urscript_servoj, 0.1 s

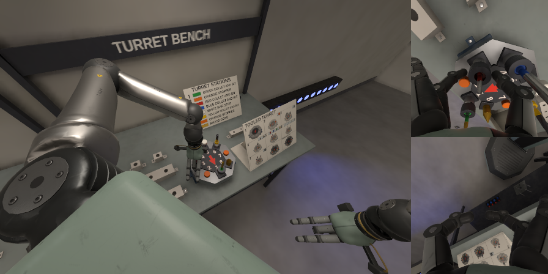R joints 111 60 -123 134 -70 0 40, 372 -263 202, -3 5 -100, -51 86 6, 18, tips 0 -19 129, 23 102 129, 0 17 131, -23 102 129. L joints 97 56 -122 124 -66 -12 -1, 397 274 123, 1 0 -100, 91 41 1, 46, tips 0 33 145, 23 -101 130, 0 -31 147, -23 -101 131. Torso joints 850. Base. Head 32 50. Camera 120 41 752, 54 35 -77, 54 -84 0
servoj([1.9430, 1.0412, -2.1501, 2.3307, -1.2180, 0.0058, 0.6931]) # right
rq_move(218) # right
set_thumb([0.000, -0.019, 0.129]) # right
set_index([0.023, 0.102, 0.129]) # right
set_middle([0.000, 0.017, 0.131]) # right
set_ring([-0.023, 0.102, 0.129]) # right
servoj([1.6856, 0.9688, -2.1254, 2.1619, -1.1465, -0.2060, -0.0103]) # left
rq_move(161) # left
set_thumb([0.000, 0.033, 0.145]) # left
set_index([0.023, -0.101, 0.130]) # left
set_middle([0.000, -0.031, 0.147]) # left
set_ring([-0.023, -0.101, 0.131]) # left
set_torso([0.850])
set_base([0.000, 0.000, 0.0000])
set_head([0.5664, 0.8725])

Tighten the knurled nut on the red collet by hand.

set_ring([-0.023, 0.103, 0.129]) # right
rq_move(179) # left
set_thumb([0.000, 0.028, 0.145]) # left
set_index([0.023, -0.103, 0.129]) # left
set_middle([0.000, -0.026, 0.147]) # left
set_ring([-0.023, -0.102, 0.130]) # left
set_base([0.000, 0.000, 0.0003])
